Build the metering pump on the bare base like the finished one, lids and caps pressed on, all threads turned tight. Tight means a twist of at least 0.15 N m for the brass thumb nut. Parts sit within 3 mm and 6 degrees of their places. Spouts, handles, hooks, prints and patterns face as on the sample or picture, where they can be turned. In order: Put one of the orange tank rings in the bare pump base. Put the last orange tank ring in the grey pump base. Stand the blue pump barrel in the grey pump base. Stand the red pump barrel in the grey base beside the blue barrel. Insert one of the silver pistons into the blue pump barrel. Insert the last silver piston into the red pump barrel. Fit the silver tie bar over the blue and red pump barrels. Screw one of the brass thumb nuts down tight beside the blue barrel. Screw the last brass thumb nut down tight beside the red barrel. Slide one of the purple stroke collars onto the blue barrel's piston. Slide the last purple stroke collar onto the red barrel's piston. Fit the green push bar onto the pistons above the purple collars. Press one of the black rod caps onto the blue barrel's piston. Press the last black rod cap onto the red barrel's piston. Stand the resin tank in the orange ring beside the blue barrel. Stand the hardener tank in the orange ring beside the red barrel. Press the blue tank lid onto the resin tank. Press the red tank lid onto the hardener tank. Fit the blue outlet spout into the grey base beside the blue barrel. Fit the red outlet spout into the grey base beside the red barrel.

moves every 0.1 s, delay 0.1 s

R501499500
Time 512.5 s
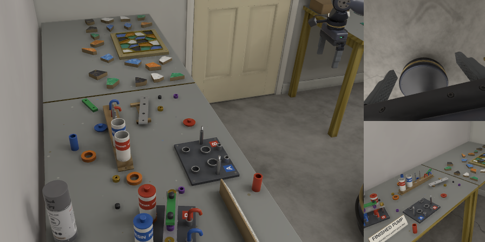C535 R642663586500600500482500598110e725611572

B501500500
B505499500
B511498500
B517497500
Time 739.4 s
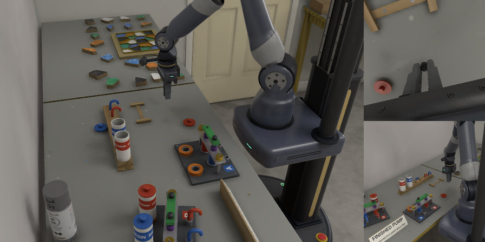C535 R493689554500600501469499595013e546564538

R523483453
R522483454
R522483453
R522484453
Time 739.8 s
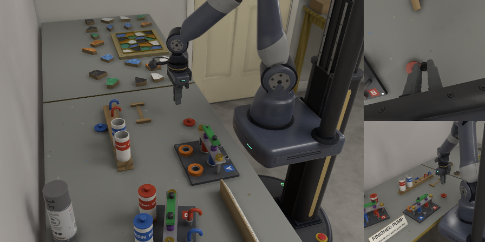C535 R505681531500600501469499595013e560559530

R522484454
R522484454
R522484453
R522484454
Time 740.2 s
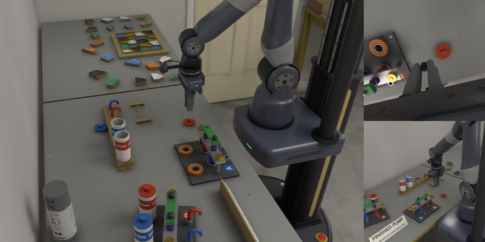C535 R513675514500600501470499595013e573557527

R522484454
R521485456
R516489465
R510493476
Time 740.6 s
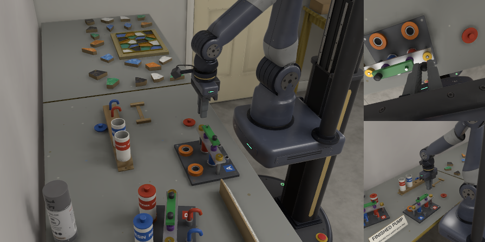C535 R523669495500600501469499595013e579557527

R505497487
hold
hold
hold
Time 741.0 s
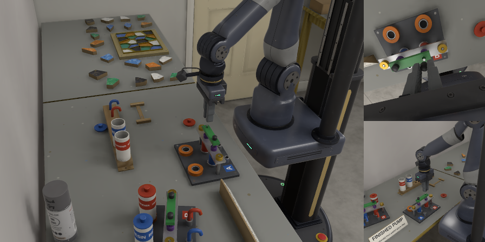C535 R525668490500600500469500595013e579557527

hold
hold
R499500501
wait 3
R500501501
R500503501
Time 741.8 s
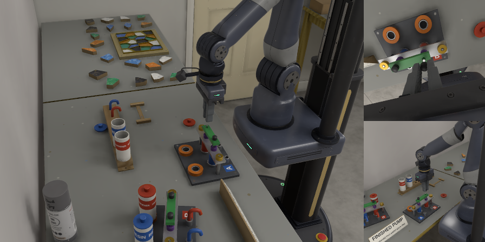C535 R525668490500600500469500595013e579557527

R500504500
R500504500
R500505501
R500505501
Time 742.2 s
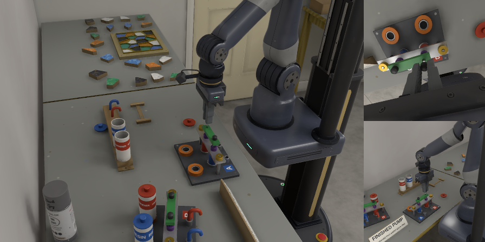C535 R525670490500600500469500595013e578557526

R500505500
R500505500
R500505501
R500505501
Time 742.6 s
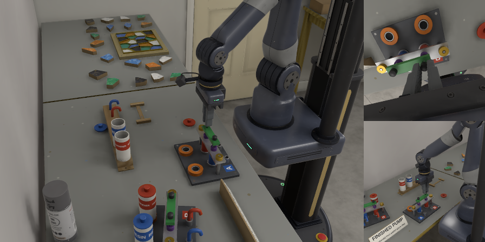C535 R525673490500600500469500595013e576557525

R500505500
R500504501
R501503501
hold
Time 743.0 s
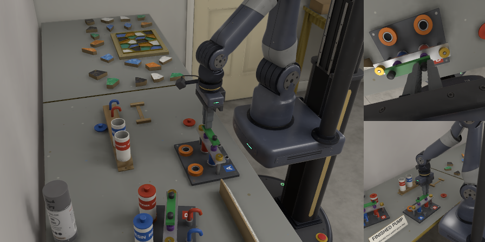C535 R525674490500600500469500595013e575557524

hold
hold
R500503501
R500506501
R501509501
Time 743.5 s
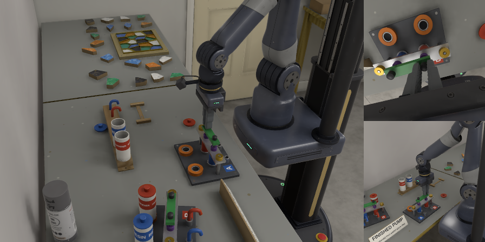C535 R525675490500600500469500595013e575557524

R501511501
R502514501
R502515502501500499500
R502513502
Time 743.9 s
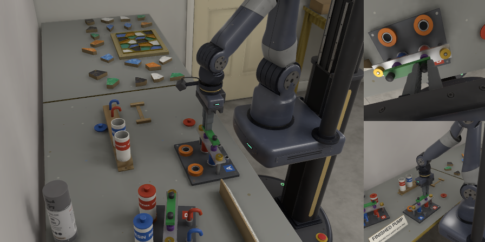C535 R525676490500600500469500595013e574557523

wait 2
R501507502
R500502501501500499510
R500501501
hold
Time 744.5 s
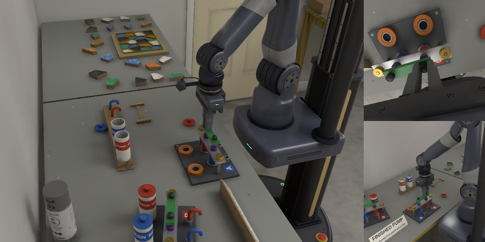C535 R525676490500600500469500595019e574557524

hold
hold
hold
R501491501
R499481501
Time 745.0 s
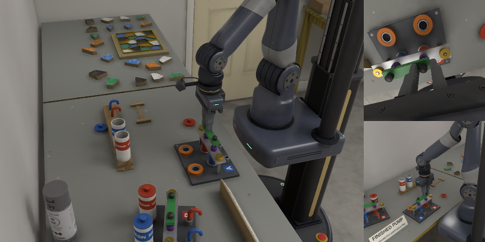C535 R525675490500600501470500595023e575557524

R490478501500502500500
R480483501500505500500
R465492502500508500500
R453500503500511500532
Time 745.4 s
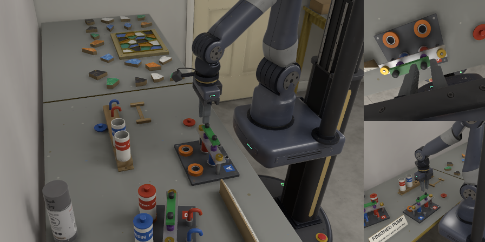C535 R519667491500600500474500597023e574557524

R446504504500513500500
R446504504500513501500
R445503504500514501500
R445503504500514501500
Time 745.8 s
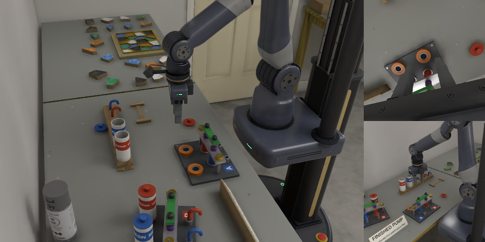C535 R493669492501600500496500600053e556561518

R445504504500513501500
R446503504500513500500
R445503504500514501500
R448503503500513501500
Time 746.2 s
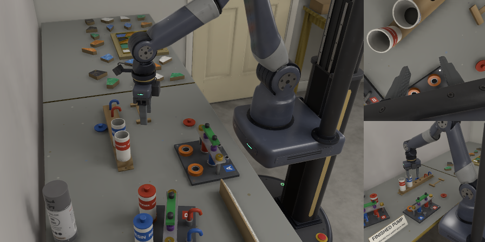C535 R472670492501600500514500599055e538569515

R459503503500510501500
R472502502500507501500
R487500501
R497499501
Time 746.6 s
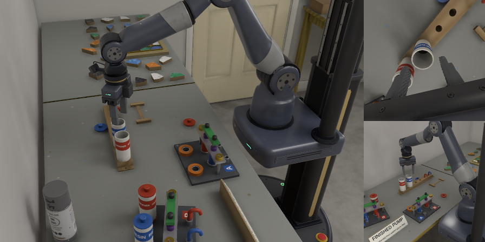C535 R455671493500600500527500596055e528576514

hold
hold
hold
hold
R501499500
